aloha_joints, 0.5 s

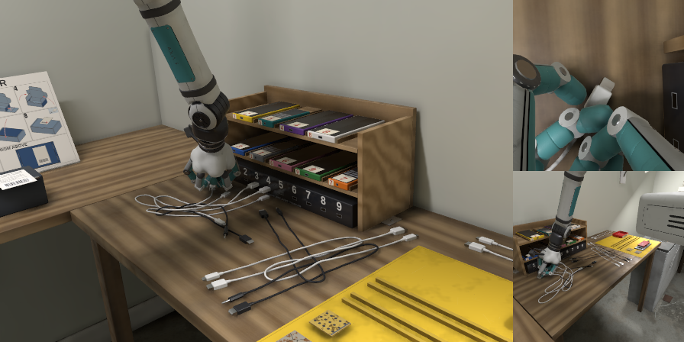R joints -18 70 86 75 22 -5, 620 278 4, 16 43 -89, 69 -69 -20, 22, tips 0 -30 133, -21 7 91, 8 9 130, 15 0 115, 11 -11 115. Torso joints 838. Base. Camera 159 -779 459, 45 82 -34, 86 -50 -7
[-0.317, 1.230, 1.497, 1.312, 0.375, -0.091, 0.14, 0.000, -0.030, 0.133, -0.021, 0.007, 0.091, 0.008, 0.009, 0.130, 0.015, 0.000, 0.115, 0.011, -0.011, 0.115, 0.838, 0.000, 0.000, 0.000]

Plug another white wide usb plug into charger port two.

[-0.319, 1.251, 1.478, 1.325, 0.373, -0.102, 0.12, 0.000, -0.028, 0.134, -0.020, 0.007, 0.093, 0.004, 0.006, 0.125, 0.014, -0.005, 0.110, 0.014, -0.006, 0.110, 0.838, 0.000, 0.000, 0.000]
